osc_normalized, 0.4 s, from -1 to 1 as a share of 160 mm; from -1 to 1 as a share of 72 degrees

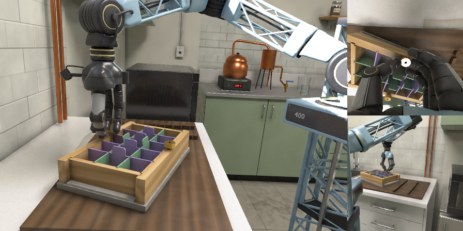R 750 -197 112, 0 0 -100, -41 -91 1, 22, tips 0 -22 175, 30 14 176, 0 24 178, -30 15 176. Camera 865 461 331, -42 -87 -26, -90 42 6

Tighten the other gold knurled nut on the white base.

[-0.001, -0.002, -0.001, -0.007, -0.001, -0.521, 0.90, 0.000, 0.000, 0.000, 0.000, 0.000, 0.000, 0.000, 0.000, 0.000, 0.000, 0.000, 0.000]
